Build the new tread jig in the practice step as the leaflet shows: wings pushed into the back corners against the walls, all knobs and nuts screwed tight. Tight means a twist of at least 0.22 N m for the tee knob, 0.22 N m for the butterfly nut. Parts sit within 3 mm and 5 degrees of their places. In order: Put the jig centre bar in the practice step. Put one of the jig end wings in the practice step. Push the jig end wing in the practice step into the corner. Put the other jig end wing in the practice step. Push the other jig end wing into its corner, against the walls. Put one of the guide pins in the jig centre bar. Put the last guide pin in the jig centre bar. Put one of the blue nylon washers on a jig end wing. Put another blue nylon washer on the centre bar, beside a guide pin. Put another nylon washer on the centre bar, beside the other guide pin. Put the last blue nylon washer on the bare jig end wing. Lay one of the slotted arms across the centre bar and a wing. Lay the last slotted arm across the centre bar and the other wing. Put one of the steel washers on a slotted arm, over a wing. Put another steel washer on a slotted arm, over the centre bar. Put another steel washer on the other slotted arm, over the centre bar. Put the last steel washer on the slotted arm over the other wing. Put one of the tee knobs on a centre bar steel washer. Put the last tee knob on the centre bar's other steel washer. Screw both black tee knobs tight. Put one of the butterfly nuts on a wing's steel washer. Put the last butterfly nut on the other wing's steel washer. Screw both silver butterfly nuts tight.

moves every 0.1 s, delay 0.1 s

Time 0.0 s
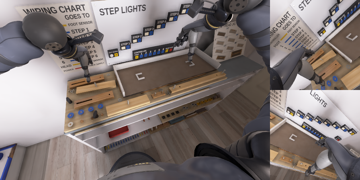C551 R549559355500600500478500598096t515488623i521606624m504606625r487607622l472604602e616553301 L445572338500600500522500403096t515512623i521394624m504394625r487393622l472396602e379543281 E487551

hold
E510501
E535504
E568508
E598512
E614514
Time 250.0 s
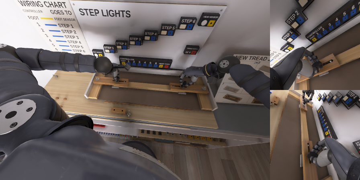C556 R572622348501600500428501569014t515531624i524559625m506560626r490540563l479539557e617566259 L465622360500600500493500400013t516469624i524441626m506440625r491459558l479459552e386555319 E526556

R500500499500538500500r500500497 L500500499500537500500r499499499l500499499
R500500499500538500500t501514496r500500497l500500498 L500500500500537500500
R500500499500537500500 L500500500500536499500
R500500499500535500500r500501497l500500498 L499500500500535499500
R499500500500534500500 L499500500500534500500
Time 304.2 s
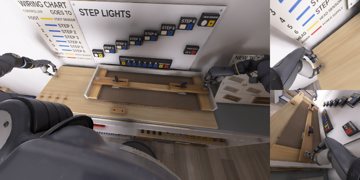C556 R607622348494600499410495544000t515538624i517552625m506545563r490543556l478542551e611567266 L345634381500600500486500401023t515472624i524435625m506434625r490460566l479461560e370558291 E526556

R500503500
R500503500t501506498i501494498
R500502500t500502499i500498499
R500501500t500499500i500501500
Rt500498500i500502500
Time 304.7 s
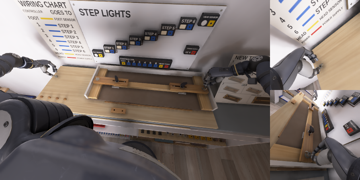C556 R607623347494600499410495544000t515538624i516553625m506545563r490543556l478542551e611568266 L345634381500600500486500401023t515472624i524435625m506434625r490460566l479461560e370558291 E526556

Rt500497500i499503500
Rt500496500i499504500
Rt500496500i499506500m500498503r500500503l500498504
Rt500498500m500499504r500499504l500499503
Rm500499508r500498507l501498506
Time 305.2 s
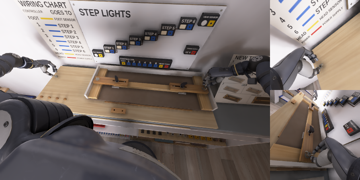C556 R607624347494600499410495544003t515533624i516558625m506544564r490543557l478541552e611568266 L345634381500600500486500401023t515472624i524435625m506434625r490460566l479461560e370558291 E526556

Ri500502500m500501505r500499504l500500503
Rm500500503r500501504l500500503
Rm500500502r500500502l500500502
Rm500500502r500500502
Rm500500502
Rm500500502r500499501l500500501
Rm500500502r500499501
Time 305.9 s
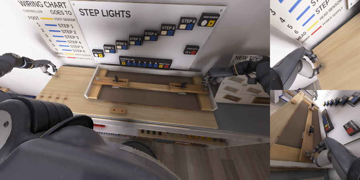C556 R607624347494600499410495544005t515533624i516561625m507544572r490541565l478540558e611568266 L345634381500600500486500401023t515472624i524435625m506434625r490460566l479461560e370558291 E526556

R500496500
R500491500r500500501l501499501
R500490500r500500501
R500492499
R501495499
hold
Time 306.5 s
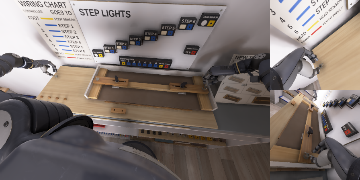C556 R607620348494600499410495544005t515533624i516561625m507544574r490540566l479539560e612566266 L345634381500600500486500401023t515472624i524435625m506434625r490460566l479461560e370558291 E526556

hold
hold
L501505498
L501510497500499500500
L500513498
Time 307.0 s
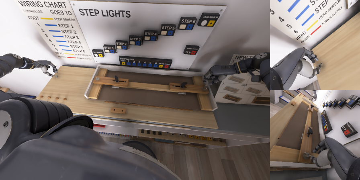C556 R607620347494600499410495544005t515533624i516561625m507544574r490540566l479539560e612566266 L345635381500600500486500401023t515472624i524435625m506434625r490460566l479461560e370558291 E526556

L500514500
L500511501
L500507500t500496500i500504500m500504500
L500503500t500495500i500505500m500505500
L500502499i500505500m500505500
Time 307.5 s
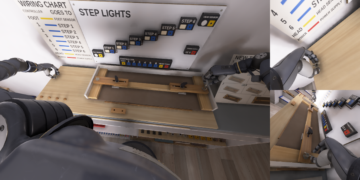C556 R607620347494600499410495544005t515533624i516561625m507544574r490540566l479539560e612566266 L345641380500600500487500401020t515471624i524436625m506436625r490460566l479461560e371558293 E526556

Lt500496500i500505500m500505500
Lt500496500i500505500m500505500
Lt500498500i500506500m500506500
L500500500t500497499i499502499m500502499
Lt501491497i499503498m500503497r500500498l500500498
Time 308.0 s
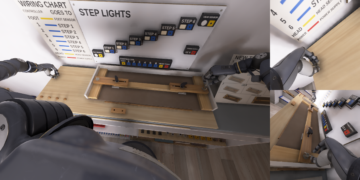C556 R607620347494600499410495544005t515533624i516561625m507544574r490540566l479539560e612566266 L345641381500600500487500401011t515468625i524443626m506442626r490460566l479461560e371558294 E526556

Lt501485495i498504497m499505496r500500497
Lt501485495i499506498l501500497
R500500500 Li499507498m499507498r500500497l501499497
Lr500500497
L500499500t501488496m500507497l501500498
